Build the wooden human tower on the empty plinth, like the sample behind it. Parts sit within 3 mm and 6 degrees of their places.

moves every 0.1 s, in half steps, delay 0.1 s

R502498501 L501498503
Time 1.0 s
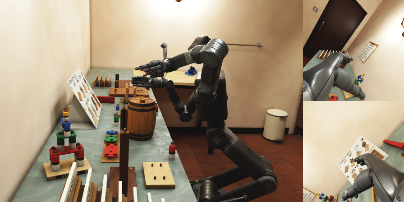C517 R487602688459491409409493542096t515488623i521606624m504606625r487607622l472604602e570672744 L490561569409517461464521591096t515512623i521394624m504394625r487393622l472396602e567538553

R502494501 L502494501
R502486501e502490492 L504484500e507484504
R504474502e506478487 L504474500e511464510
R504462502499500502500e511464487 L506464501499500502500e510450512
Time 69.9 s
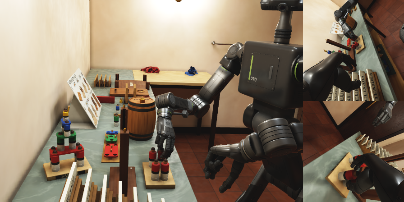C517 R516636511473595483530492405045t515517624i524577625m506577626r490540566l479539559e564612600 L549611423465594496537510408042t515482625i524425625m506424626r490460566l479460559e645571424

R492444507501512498500i500510500
R486452511499522497500
R480468514500532496500
R473480518500536496500
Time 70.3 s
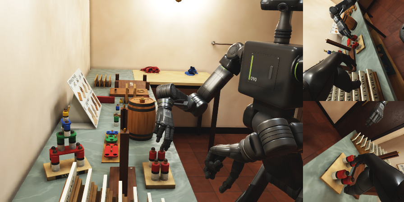C517 R514625512472595486521492403074t515503625i524591625m506591626r490540566l479539559e561610599 L549611423465594496537510408042t515482625i524425625m506424626r490460566l479460559e645571424

R472484517498536495500e496500503
R473492518498536495500e491496509
R470494521500538496500e495496506
R470494521500538496500
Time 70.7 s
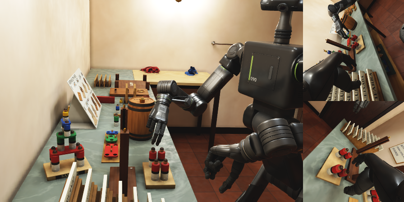C517 R508623516474596493494491401074t515502625i524592625m506591625r490540566l479539559e561610600 L549612423465594496537510408042t515482625i524425625m506424626r490460566l479460559e645571424

R470496521498536495500
R468500520498536495500
R464502523498536495500
R462504524496536494500e490492502
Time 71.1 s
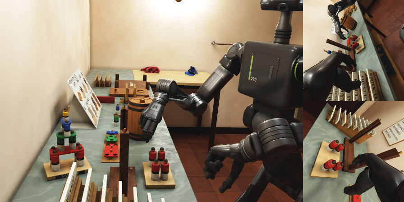C517 R501622520477597499466491406074t515502625i524592625m506591625r490540566l479539559e561610599 L549611423465594496537510408042t515482625i524425625m506424626r490460566l479460559e645571424

R459506524496536494500e483488507
R454508526496536494500
R453512528497536492500
R451514527497536492500
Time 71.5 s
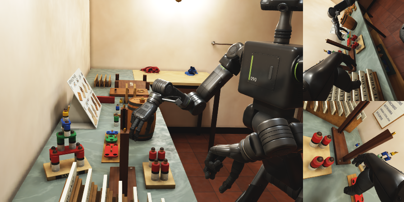C517 R492624525482598503442491419074t515502625i524592625m506591625r490540566l479539559e559609599 L549612423465594496537510408042t515482625i524425625m506424626r490460566l479460559e645571424

R450518529497536492500e485488495
R450520529497536492500e479482503
R447520532496536494500e482484496
R450520529494536495500e489488486
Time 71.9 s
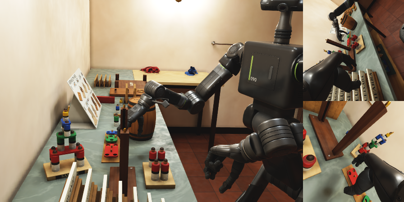C517 R482628531490599504421495438074t515502625i524592625m506591625r490540566l479539559e556606598 L549612422465594496537510408042t515482625i524425625m506424626r490460566l479460559e645571424

R453520528496536494500e488488483
R454518526496536494500e480480490
R454520526495536496500e477478493
R455520527495536496500e482478487
